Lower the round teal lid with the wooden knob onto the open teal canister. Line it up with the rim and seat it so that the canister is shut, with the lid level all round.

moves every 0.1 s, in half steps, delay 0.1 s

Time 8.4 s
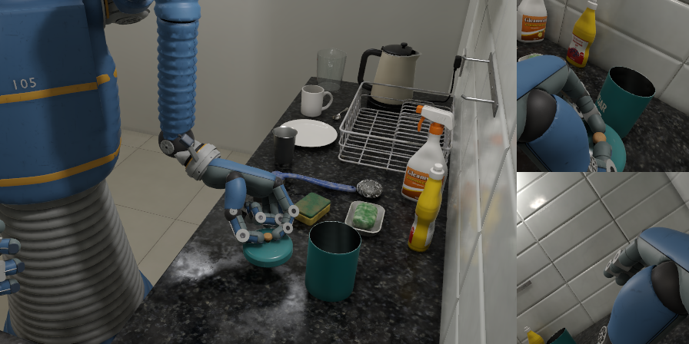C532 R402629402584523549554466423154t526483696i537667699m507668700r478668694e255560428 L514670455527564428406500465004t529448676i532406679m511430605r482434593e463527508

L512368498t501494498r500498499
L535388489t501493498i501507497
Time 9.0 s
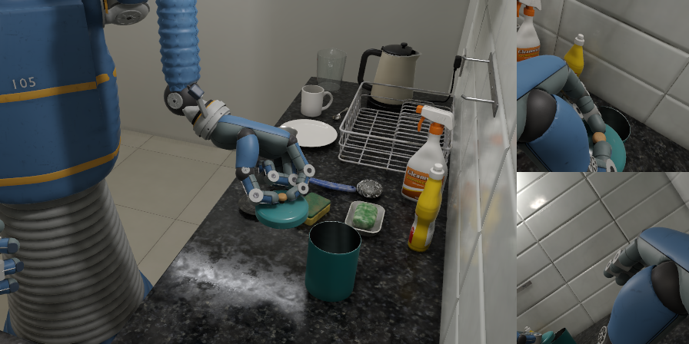C532 R401629402584523549554465423154t526483696i537667699m507668700r478668694e255560428 L522645451528564428407500464004t529447676i532406679m511428602r482431590e459505523

L609500468
L587508478
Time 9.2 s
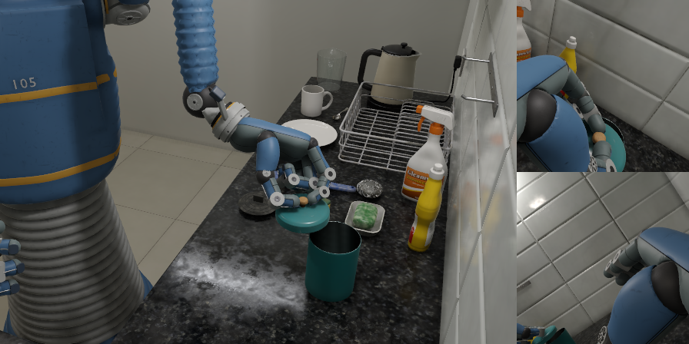C532 R402629401584523549554466423154t526483696i537667699m507668700r478668694e255560428 L533644447527564428407499464004t529447676i532406678m511428602r482431590e464507524

L565518484
L543522491
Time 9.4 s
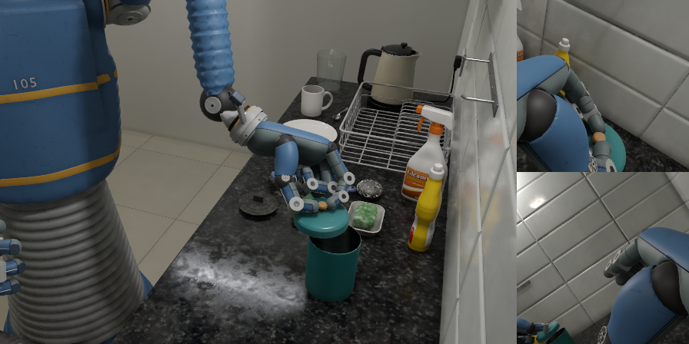C532 R402629402584523549554466423154t526483696i537667699m507668700r478668694e255560428 L542645445527564428407499464004t529447676i532406678m511428602r482431590e468509524

L527522494
L513514499
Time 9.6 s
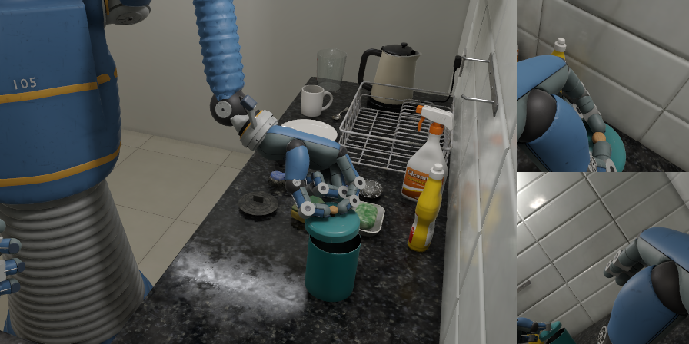C532 R402629402584523549554465423154t526483696i537667699m507668700r478668694e255560428 L546647444528564428407500464004t529447676i532406678m511428602r482431590e470512524

hold
Lt502493498i501507497r500500499
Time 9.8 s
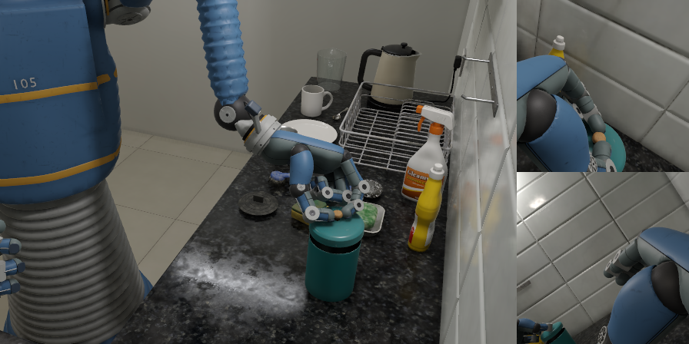C532 R402629402584523549554466423154t526483696i537667699m507668700r478668694e255560428 L548649443528564428407500464004t529447676i532406678m511428602r482431590e471514523

L498496501500498500500t502496499i501505499m500499499
Li501504499
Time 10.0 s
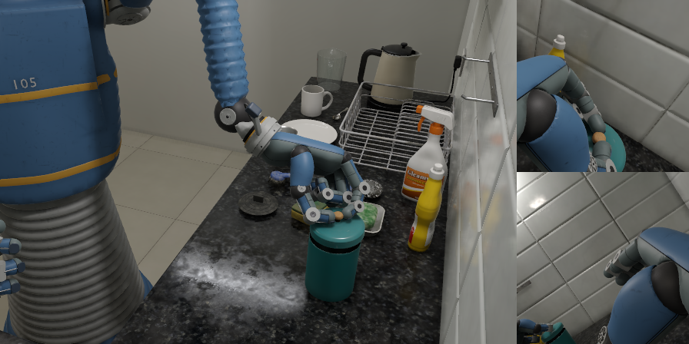C532 R402629402584523549554466423154t526483696i537667699m507668700r478668694e255560428 L548649443528564428407500463004t529447676i532406678m511428602r482431590e472515523

Lt501496499m500500501r500500501
hold
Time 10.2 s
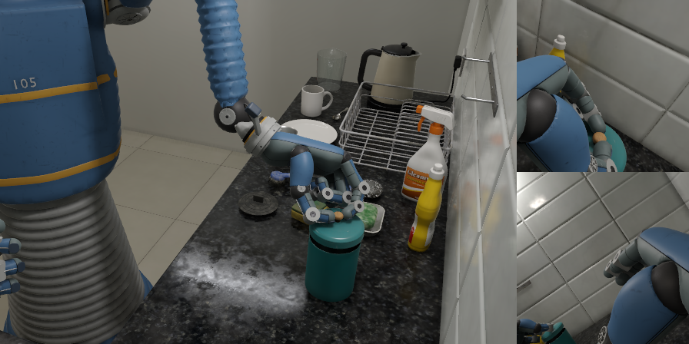C532 R402629402584523549554466423154t526483696i537667699m507668700r478668694e255560428 L548649443529564428407500463005t530447676i533406679m511427601r482431590e471515522

L499498503
L498502505
